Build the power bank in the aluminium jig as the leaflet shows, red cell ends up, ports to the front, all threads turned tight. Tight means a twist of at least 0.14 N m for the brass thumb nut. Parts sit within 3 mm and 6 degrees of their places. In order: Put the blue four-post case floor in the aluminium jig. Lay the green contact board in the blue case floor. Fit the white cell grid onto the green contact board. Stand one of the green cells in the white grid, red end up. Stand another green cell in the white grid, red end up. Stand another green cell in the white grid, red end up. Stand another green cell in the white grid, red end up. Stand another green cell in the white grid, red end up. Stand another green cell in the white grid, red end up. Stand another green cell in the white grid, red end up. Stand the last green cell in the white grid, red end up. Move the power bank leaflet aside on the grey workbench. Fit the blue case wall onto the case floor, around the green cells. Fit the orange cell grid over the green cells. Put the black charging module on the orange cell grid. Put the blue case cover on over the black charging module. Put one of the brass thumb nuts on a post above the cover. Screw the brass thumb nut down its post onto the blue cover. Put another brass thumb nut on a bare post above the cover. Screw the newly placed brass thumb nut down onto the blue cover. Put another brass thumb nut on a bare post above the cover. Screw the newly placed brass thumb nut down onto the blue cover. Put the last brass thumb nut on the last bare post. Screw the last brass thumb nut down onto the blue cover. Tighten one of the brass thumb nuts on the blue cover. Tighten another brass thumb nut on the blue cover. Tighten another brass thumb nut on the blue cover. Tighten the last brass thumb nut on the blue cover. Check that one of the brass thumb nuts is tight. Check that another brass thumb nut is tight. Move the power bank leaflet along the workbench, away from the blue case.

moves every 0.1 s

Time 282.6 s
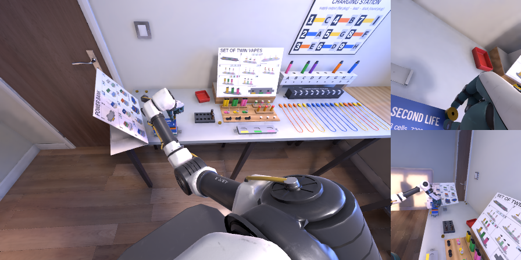C549 R471636393501600500521500598010t516529624i515563625m506545570r491541562l478541556e498613300 E468547

Rt499497499i501503499
Rt493499500i506502500
Rt487503500i511498500
Rt486506500i513494500
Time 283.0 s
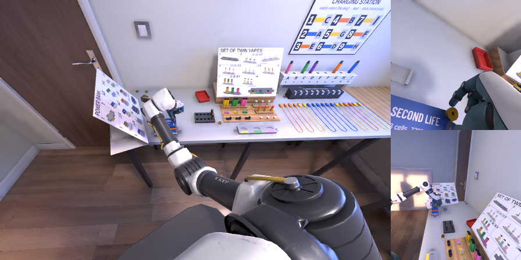C549 R471636393501600500521500598011t507528624i524564625m506545570r491541562l478541556e498613300 E468547

Rt491507500i508492500
Rt501510500i501490499
Rt508513499i494487497
Rt512514498i493485495
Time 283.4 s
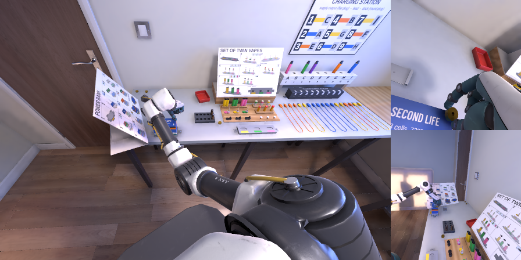C549 R471636393501600500521500598000t503536624i527556625m506545570r491541562l478541556e498613300 E468547

Rt513509499i494489496
Rt512509498
Rt513510497i494489495
Rt513511496i494489494
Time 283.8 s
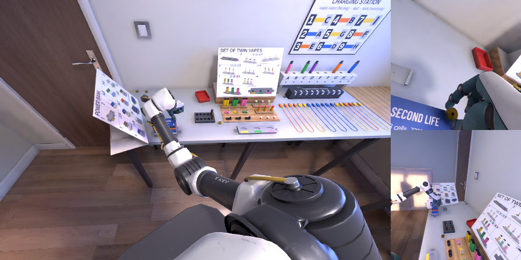C549 R471636393501600500521500598001t505534625i526557626m506545570r491541562l478541556e498613300 E468547

Rt513512496i494488494
Rt513514495i495487494
Ri496486495
Rt511516495i497486495
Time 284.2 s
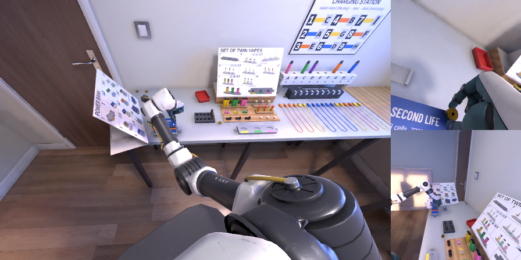C549 R471636393501600500521500598007t512531625i519560626m506545570r491541562l478541556e498613300 E468547

hold
Rt503499499i497501499
Rt501496499i498504499
Rt500496499i499504499
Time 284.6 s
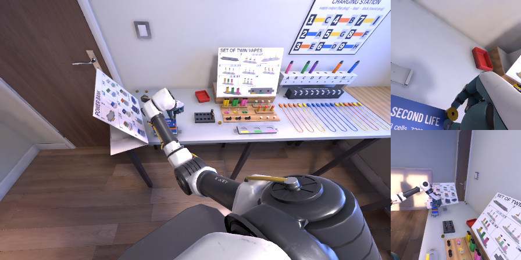C549 R471636393501600500521500598011t516528624i515563625m507545570r491541562l478541556e498613300 E468547

Rt496498500i504503500
Rt490501500i509500500
Rt486505500i513495500
Rt488507500i511493500
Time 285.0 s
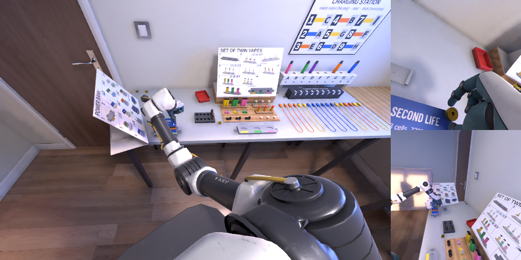C549 R471636393501600500521500598009t504529624i526562625m506545570r491541562l478541556e498613300 E468547

Rt496509500i504492500
Rt505512499i496489498
Rt511514498i492485495
Rt514509499i494489496
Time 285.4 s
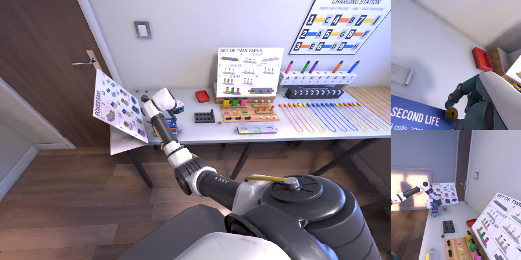C549 R471636393501600500521500598000t503536624i526556625m506545570r491541562l478541556e498613300 E468547

hold
Rt513510498
Rt512511497i494489495
Rt512512496
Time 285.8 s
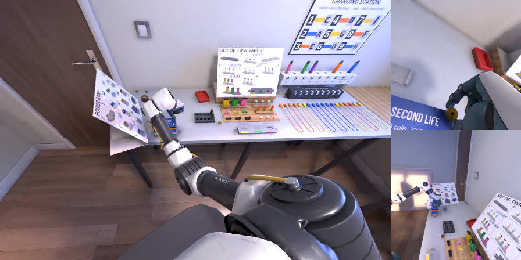C549 R471636393501600500521500598003t507533625i524558626m506545570r491541562l478541556e498613300 E468547

Rt513513495i494487494
Ri496486494
Rt511516494
Rt509517494
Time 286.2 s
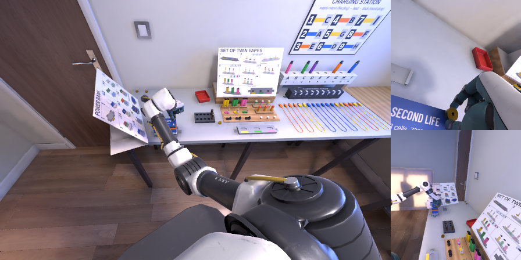C549 R471636393501600500521500598007t514531625i517561626m506545570r491541562l478541556e498613300 E468547

Rt503500500i498501500
Rt502497500i498503500
Rt502496500i499505500
Rt499497499i502503499
